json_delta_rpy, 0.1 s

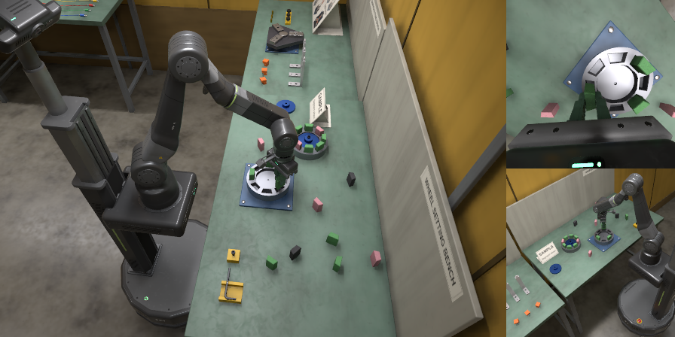R 507 60 969, 0 0 -100, -72 69 0, 17. Base. Camera 508 -704 1949, -8 63 -77, 99 13 0

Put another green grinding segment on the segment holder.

{"arm": {"position": {"x": -0.5, "y": -0.5, "z": -6.3}, "grip": 0.00}}
